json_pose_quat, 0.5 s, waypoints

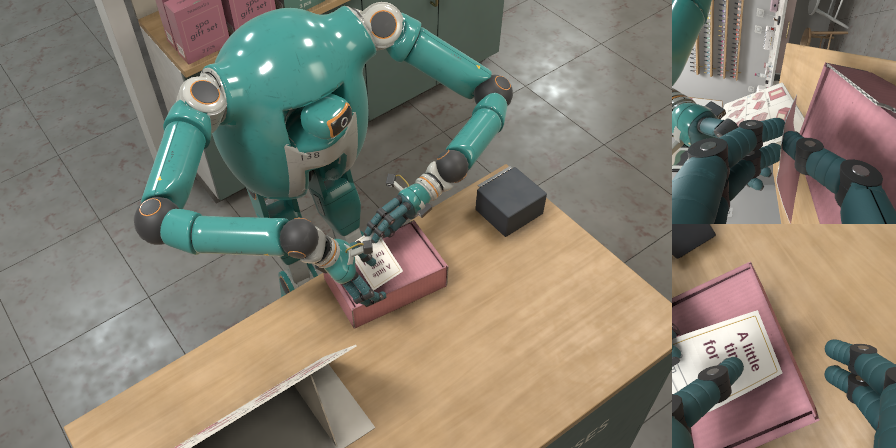R 535 -120 144, 16 55 -82, 89 -43 -12, 65, tips 0 -42 145, 12 40 147, -12 41 147. L 439 -54 140, 13 -97 -21, -15 18 -97, 0, tips 0 6 145, 12 -6 147, -12 -8 146. Base. Camera 1335 -584 1459, -57 28 -77, 52 85 -8
{"right": {"position": [0.535, -0.120, 0.144], "rotation": [0.205, -0.818, -0.490, -0.220], "gripper": 0.065, "thumb": [0.000, -0.042, 0.145], "index": [0.012, 0.040, 0.147], "middle": [-0.012, 0.041, 0.147]}, "left": {"position": [0.439, -0.054, 0.140], "rotation": [0.002, -0.102, 0.770, -0.630], "gripper": 0.000, "thumb": [0.000, 0.006, 0.145], "index": [0.012, -0.006, 0.147], "middle": [-0.012, -0.008, 0.146]}, "base": [0.000, 0.000, 0.000]}

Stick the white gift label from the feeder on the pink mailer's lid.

{"right": {"position": [0.550, -0.098, 0.110], "rotation": [0.206, -0.816, -0.494, -0.219], "gripper": 0.066, "index": [0.012, 0.041, 0.147]}, "left": {"position": [0.434, -0.051, 0.114], "rotation": [-0.015, -0.099, 0.858, -0.504], "thumb": [0.000, -0.003, 0.141], "index": [0.012, 0.001, 0.143], "middle": [-0.012, -0.001, 0.144]}}
